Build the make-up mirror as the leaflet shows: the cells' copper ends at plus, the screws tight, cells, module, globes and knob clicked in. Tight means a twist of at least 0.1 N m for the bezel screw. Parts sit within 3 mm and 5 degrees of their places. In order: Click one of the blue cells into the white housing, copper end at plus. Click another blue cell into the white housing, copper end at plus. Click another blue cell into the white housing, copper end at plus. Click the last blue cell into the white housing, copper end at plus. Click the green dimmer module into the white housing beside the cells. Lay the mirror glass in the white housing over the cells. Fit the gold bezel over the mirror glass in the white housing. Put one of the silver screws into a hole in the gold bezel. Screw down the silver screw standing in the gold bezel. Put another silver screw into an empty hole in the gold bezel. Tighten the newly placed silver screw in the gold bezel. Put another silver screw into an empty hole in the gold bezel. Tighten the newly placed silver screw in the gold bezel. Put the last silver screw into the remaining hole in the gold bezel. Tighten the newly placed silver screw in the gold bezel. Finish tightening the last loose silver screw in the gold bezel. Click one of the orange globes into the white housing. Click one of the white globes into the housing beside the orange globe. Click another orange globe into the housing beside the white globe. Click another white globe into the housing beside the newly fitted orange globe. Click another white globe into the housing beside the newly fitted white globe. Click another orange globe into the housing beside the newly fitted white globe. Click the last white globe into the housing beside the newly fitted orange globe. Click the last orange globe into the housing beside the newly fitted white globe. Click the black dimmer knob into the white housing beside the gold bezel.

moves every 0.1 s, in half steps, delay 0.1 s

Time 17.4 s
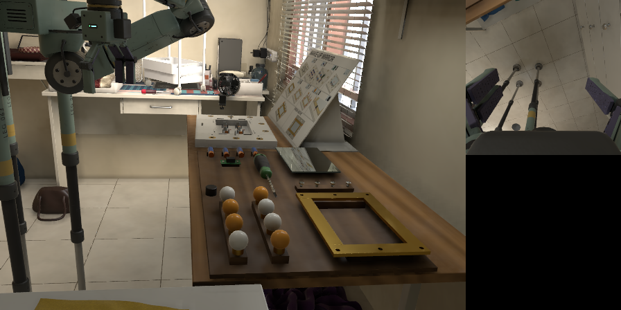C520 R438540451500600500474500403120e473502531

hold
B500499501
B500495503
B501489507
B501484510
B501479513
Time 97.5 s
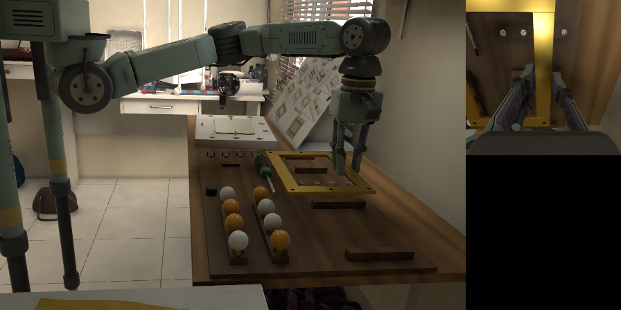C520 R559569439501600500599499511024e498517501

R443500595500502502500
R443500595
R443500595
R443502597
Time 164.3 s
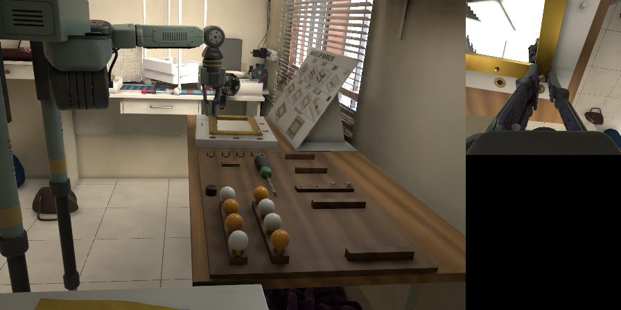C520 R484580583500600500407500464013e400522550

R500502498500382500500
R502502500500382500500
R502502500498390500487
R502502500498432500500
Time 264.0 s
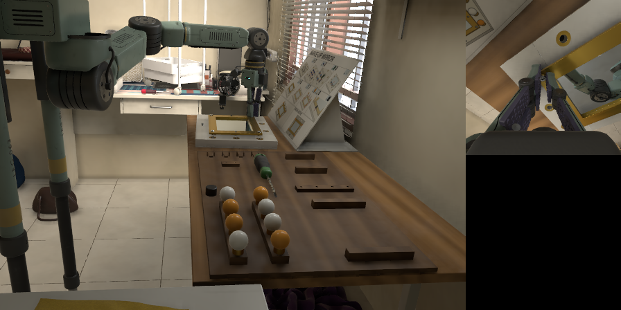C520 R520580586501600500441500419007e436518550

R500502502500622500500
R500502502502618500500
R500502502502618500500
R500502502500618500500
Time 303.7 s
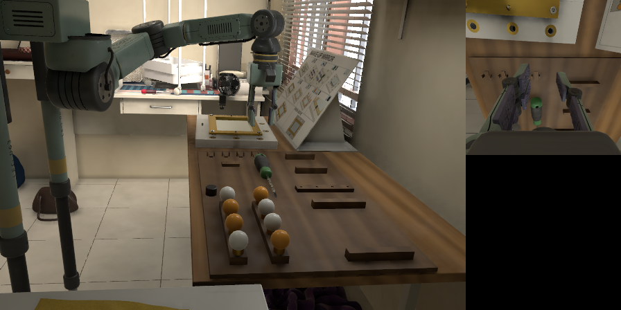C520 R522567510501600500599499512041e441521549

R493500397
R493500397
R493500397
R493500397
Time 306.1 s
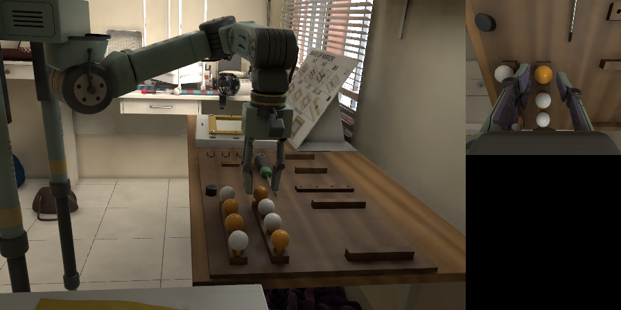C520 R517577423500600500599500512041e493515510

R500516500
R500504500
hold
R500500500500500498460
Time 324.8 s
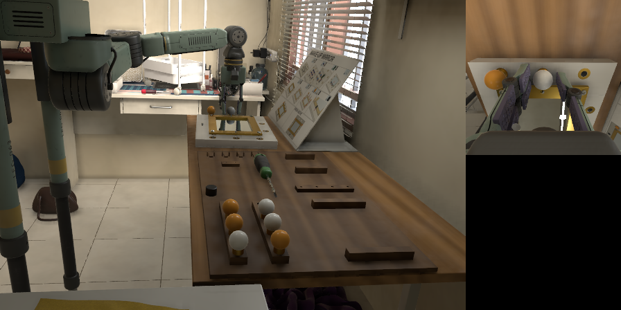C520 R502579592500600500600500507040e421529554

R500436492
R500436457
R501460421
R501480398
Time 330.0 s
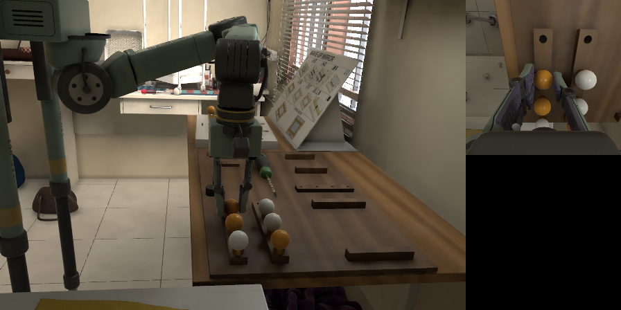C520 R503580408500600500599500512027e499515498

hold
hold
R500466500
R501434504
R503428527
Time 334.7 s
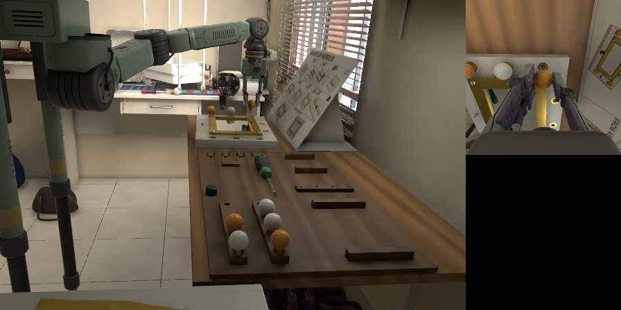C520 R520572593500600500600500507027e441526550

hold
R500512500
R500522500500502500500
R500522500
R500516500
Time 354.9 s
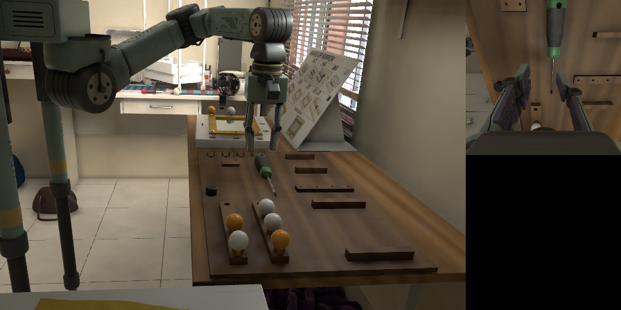C520 R519567455500600501599500511040e469509533

R501500390e582520432
R499502388e572506424
R499500390
R499500388498498500500
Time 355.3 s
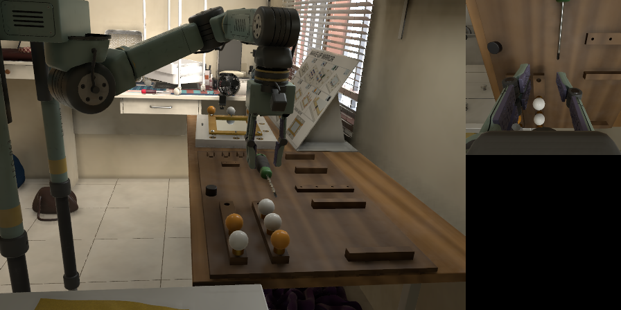C520 R519567431500600501599500511040e486510517

R500504396
R499516422
R501528453
R502522480
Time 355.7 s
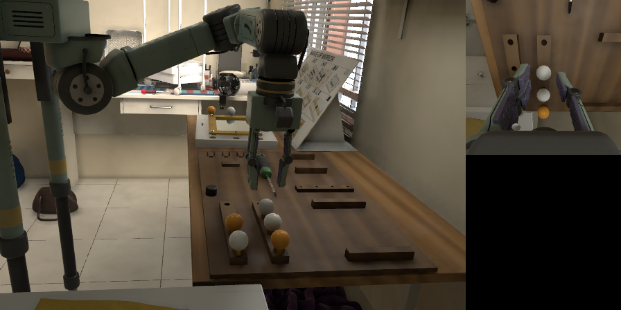C520 R519569411499600500599501512040e496509499

hold
hold
hold
R500522500
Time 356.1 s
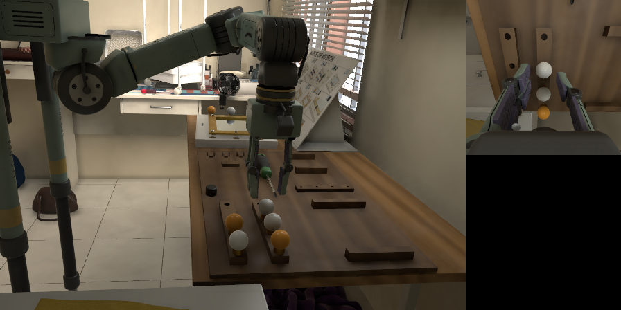C520 R519571410500600500599500512040e498510497

R500542500
R500544500
R502530500
R500516502
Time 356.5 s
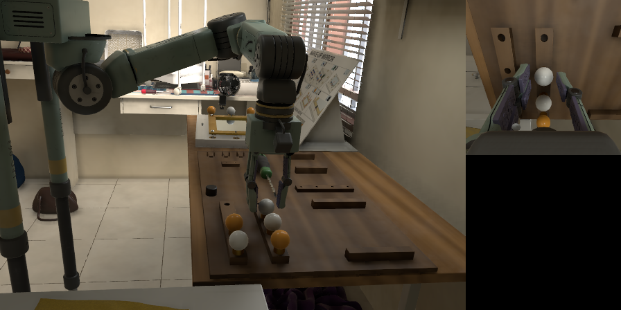C520 R519578410500600500599500512040e499513498

R500506500
hold
R500500500500500500460
hold
hold
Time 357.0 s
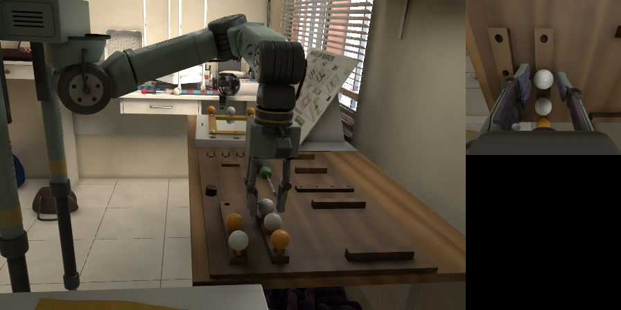C520 R519580410500600500599500512040e499514498

hold
hold
hold
hold
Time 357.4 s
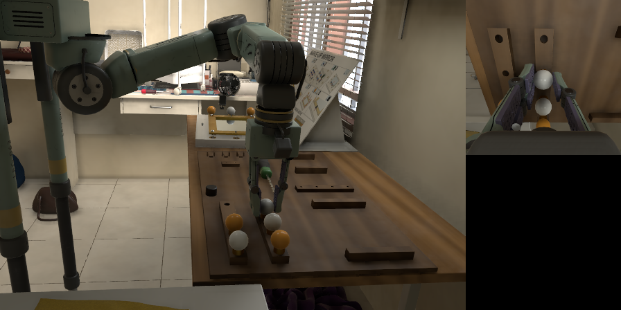C520 R519580410500600500599500512027e499514498

hold
hold
hold
R500466500
R501434504
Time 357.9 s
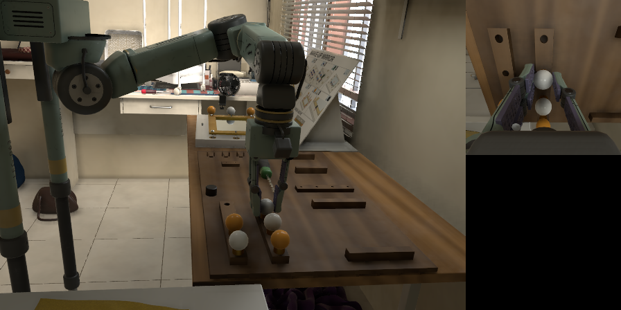C520 R519580410500600500599500512027e499514498

R501428529
R503440558
R506466585502500500500
R507488601
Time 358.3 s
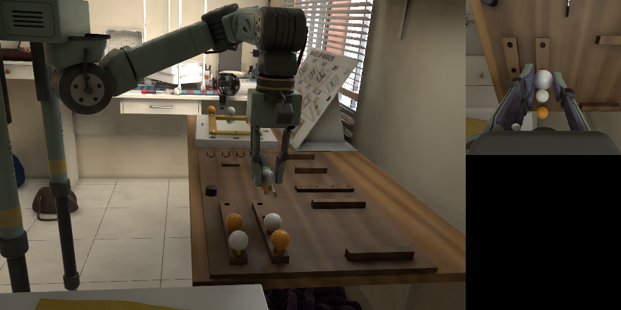C520 R519566416500600499599500512027e494508503

R506500607
R507502611500502500500
R507500609
R507500611
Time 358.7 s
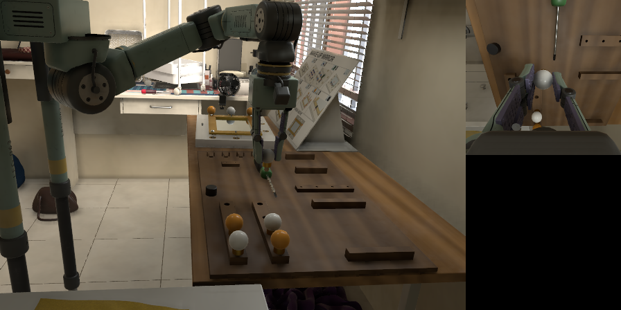C520 R521565438501600499599500511027e483510521

R505500609
R506502607
R507500609502502500500
R507500609
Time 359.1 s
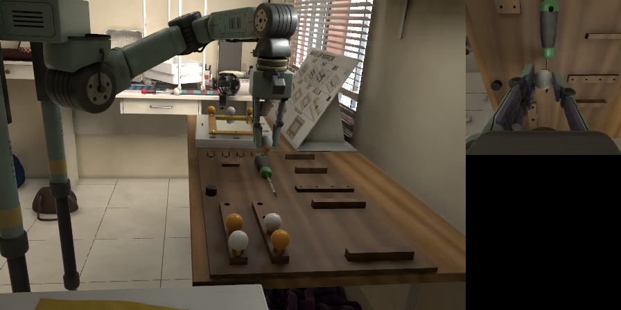C520 R522565462500600499599500511027e468514535

R506500607
R508500607502500500500
R507500609
R507500609502502500500
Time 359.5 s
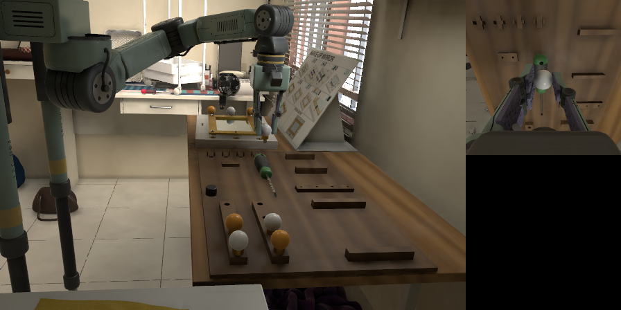C520 R523565486500600500600500510027e455519544

R506500607e446486516
R505500609e451480511
R505498609e459494510
R508500607
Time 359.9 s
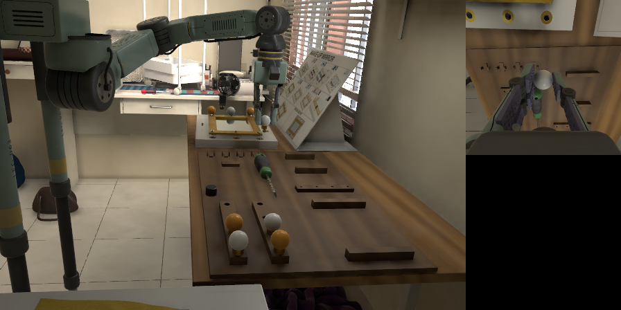C520 R525564510500600500600500509027e444518548

R507500609
R506500607502502500500
R506500607
R507500609
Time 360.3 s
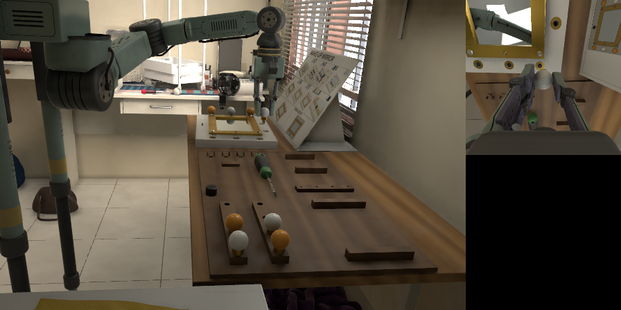C520 R526564534500600500600500508027e439520550

R508500607
R507500609
R508504605502502498500
R507510599
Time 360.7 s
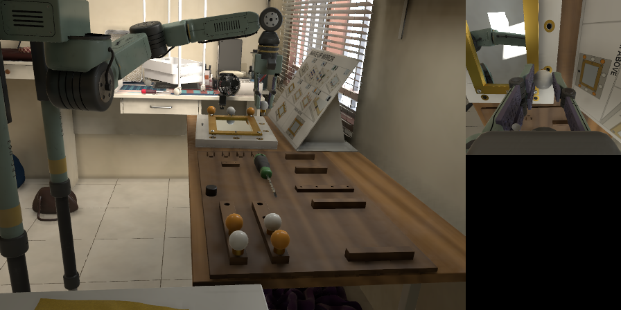C520 R527564558499600499600501508027e439521550

R505528568
R505542529
R502532509
R502510500
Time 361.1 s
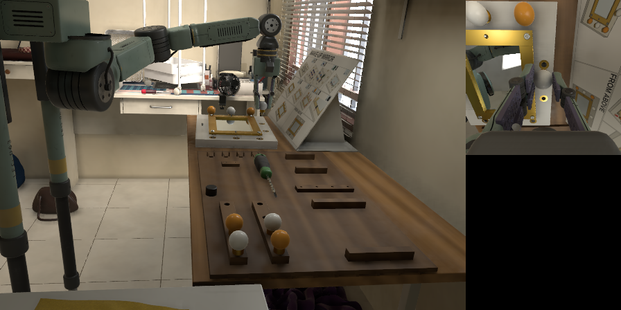C520 R528570573500600500600500507027e442525550

R500500498500500500500
hold
R502502500
R502512500
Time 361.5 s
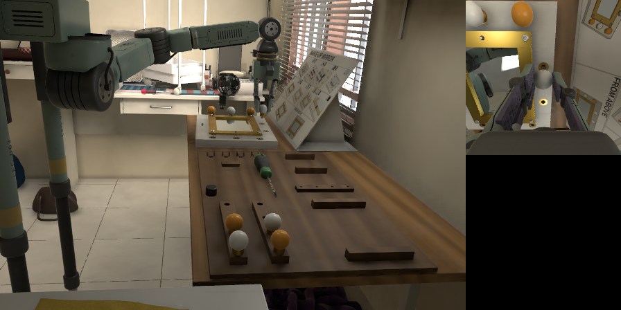C520 R528571573500600501600500507027e442525550

R500522500
R500524500
R500518500
R500516500
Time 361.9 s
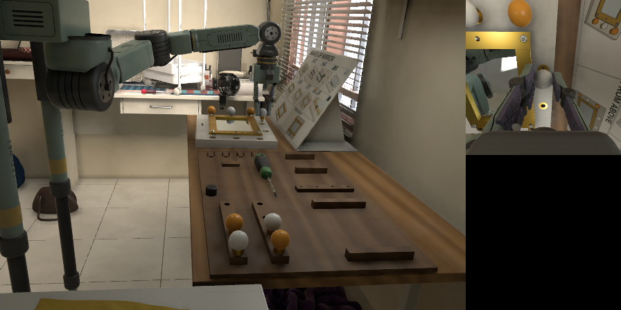C520 R528575573500600500600500507027e442527550

R500516500
R500520498
R500522500
R500524500
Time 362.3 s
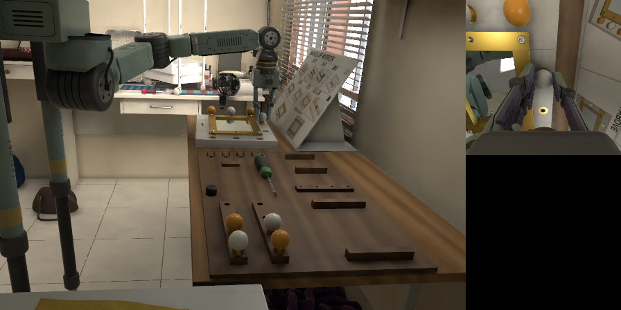C520 R528578573500600500600500507027e441529551

R500532500
R500534500
hold
hold
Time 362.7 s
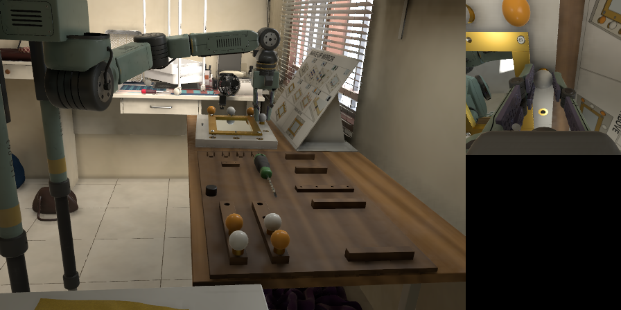C520 R528579573501600501600499507027e441529551

R500518500
R500504500498500502513
R500500500
hold
hold
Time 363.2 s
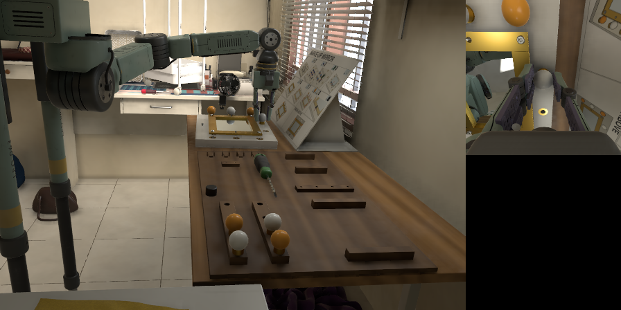C520 R528579573500600500600500507031e441529551

hold
hold
hold
hold
R500468498
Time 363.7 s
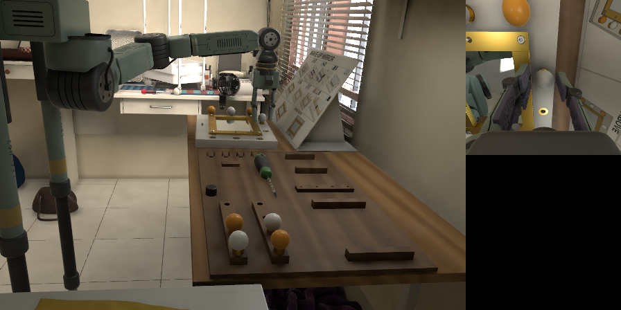C520 R528579573500600500600500507040e441529551

R500438492
R499436461
R498458428
R496480405
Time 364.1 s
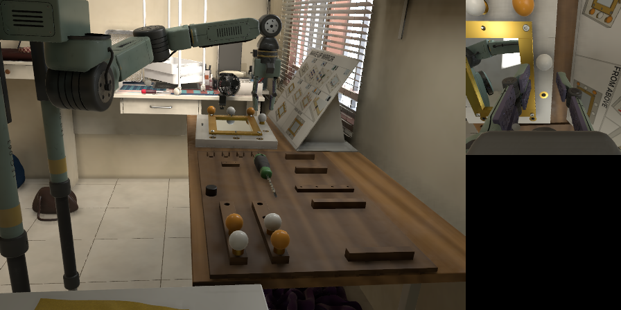C520 R528568567500600500600500507040e441524550

R495494397
R495500391
R495500391498498500500
R496500393
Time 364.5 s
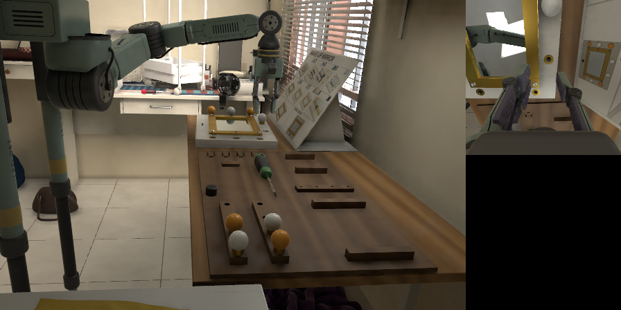C520 R527566545500600501600500507040e438522550

R496502393
R495502389
R495500389498498502500
R497500391
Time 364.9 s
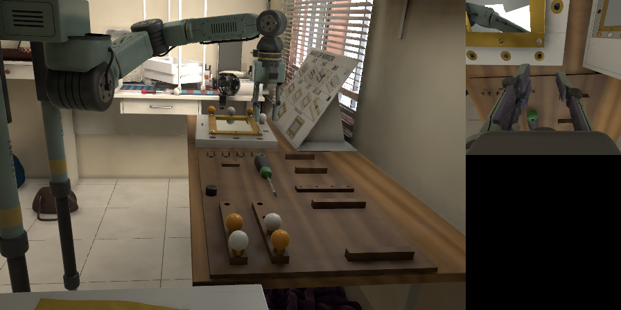C520 R526566521500600501600499508040e440520549

R496500393
R496500393
R496500393
R496502393498498500500
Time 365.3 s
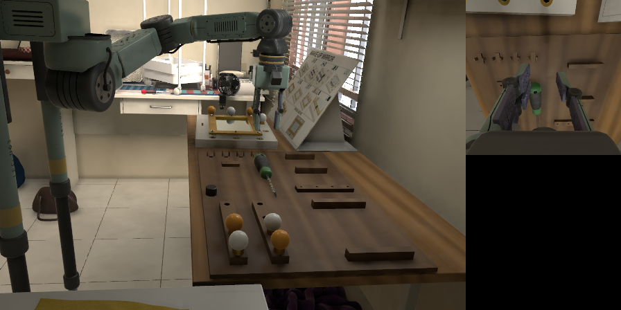C520 R525566498500600501600500509040e448517546

R495500391
R494500395
R496500395
R496500395
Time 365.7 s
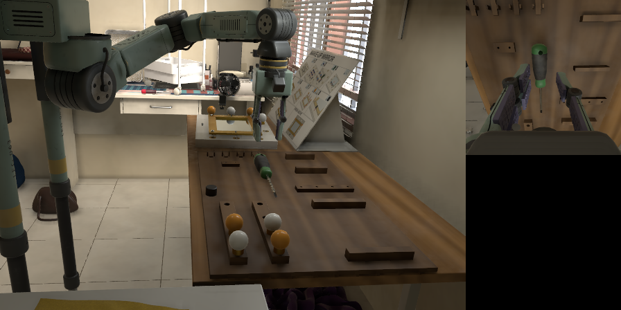C520 R524566475500600500600500510040e460513540

R495500391500498500500
R495500391
R496500395
R496500393e565498437
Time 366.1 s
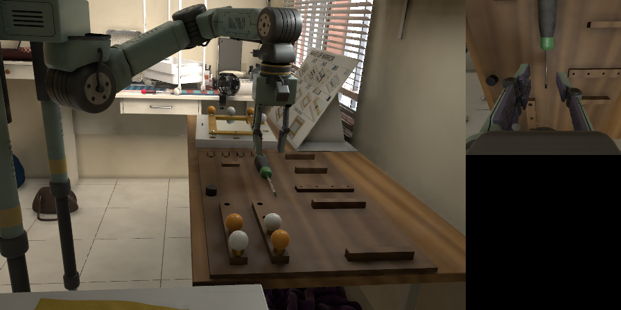C520 R523566451500600501599500511040e474509529

R496500393e572522434
R495500391e571524428
R495502391498498500500
R496500393
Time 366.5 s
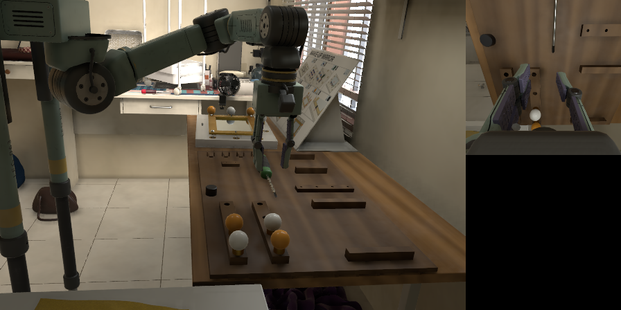C520 R522567428500600501599500511040e489511514

R496500395
R496500395
R495504399
R496516424
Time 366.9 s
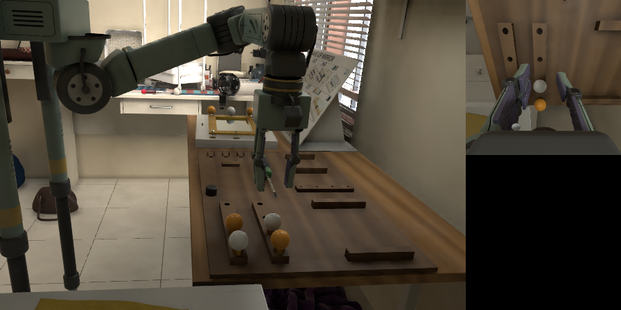C520 R521567405500600501599500512040e499510494

R498528457
R499522482498498500500
hold
hold
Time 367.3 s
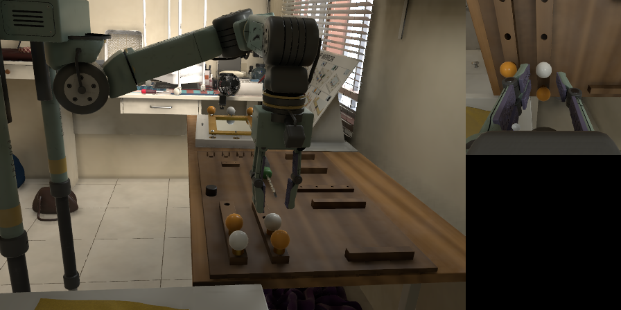C520 R520571396500600500599500513040e502511484

hold
R502522500
R500544500
R500544500
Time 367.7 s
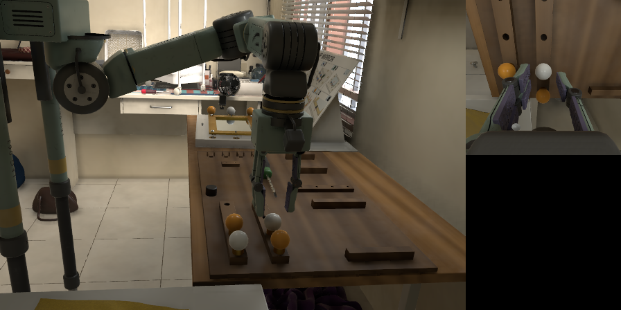C520 R521574396500600500599500513040e503512485

R500532500
R500516500
hold
hold
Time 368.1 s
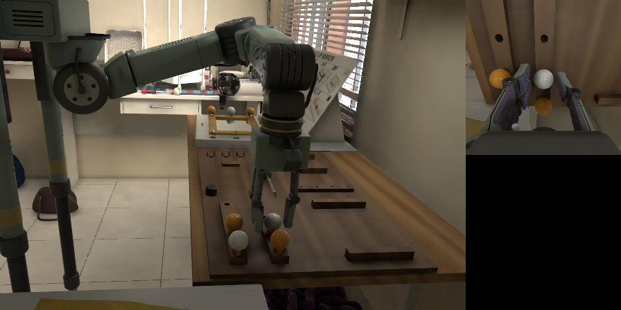C520 R521580396500600500599500513040e504515485

R500500500500500500460
hold
hold
hold
hold
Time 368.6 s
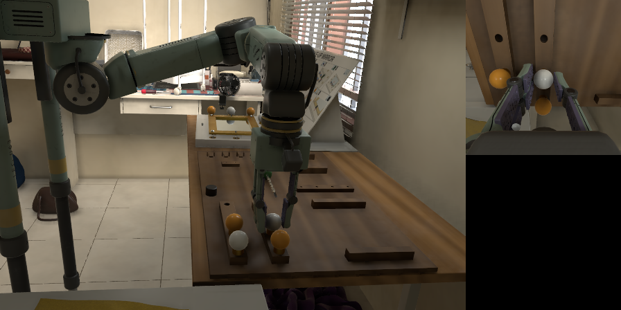C520 R521580396500600500599500513028e504515485

hold
hold
hold
hold
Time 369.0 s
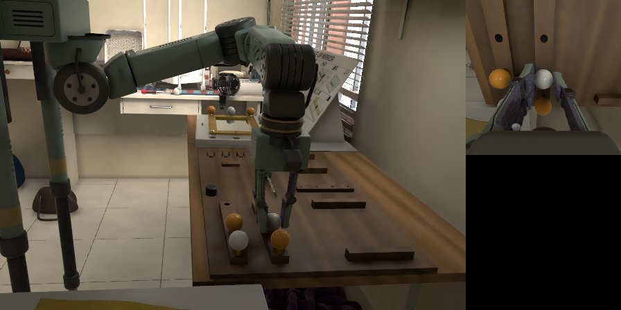C520 R521580396500600500599500513027e504515485

hold
R500466500
R501432506
R500426531
R503442560500502500500
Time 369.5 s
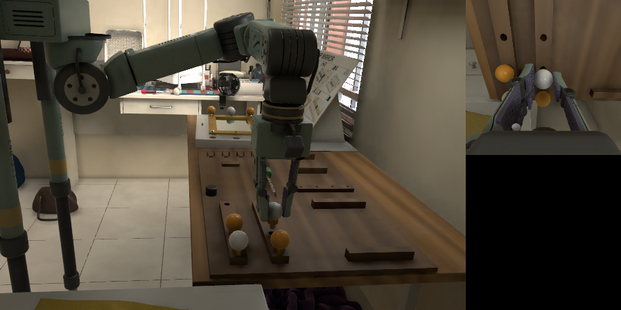C520 R521572396500600500599500513027e502512485

R508466587
R507490603
R507500609
R507502611
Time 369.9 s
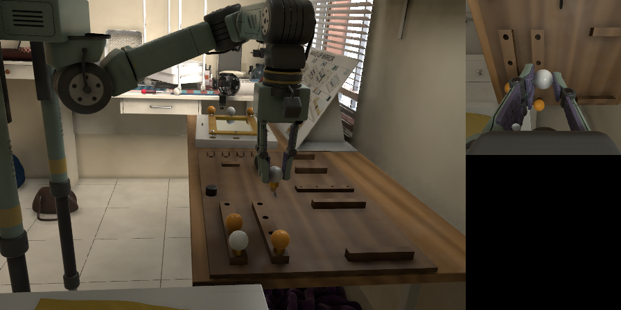C520 R522564414501600499599499512027e496509501

R507502609502502502500
R507500611
R507500611
R507500611
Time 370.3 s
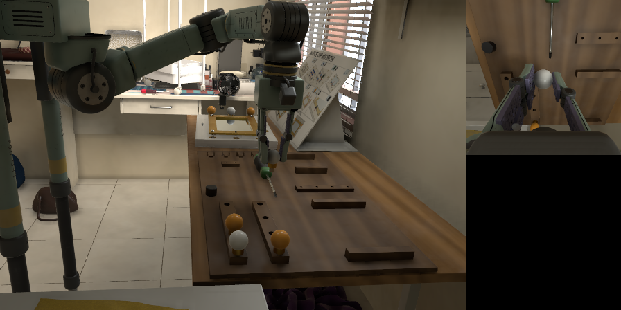C520 R523564438500600499599500511027e485512520

R507500609502502500500
R507500611
R507502611
R507500609
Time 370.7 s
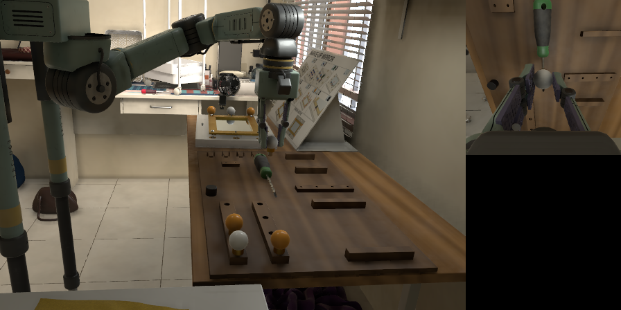C520 R525564462500600499600500510027e471516534

R507500611
R507500613502502500500
R508500607
R508500607e443488522
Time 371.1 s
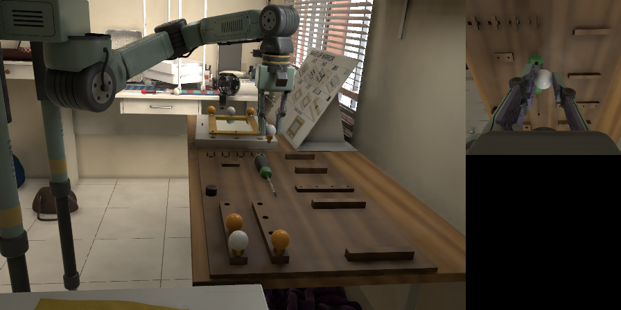C520 R526565486500600500600500509027e457519543

R507500609e446482516
R507498611e454496516
R507500611500502498500
R507500609
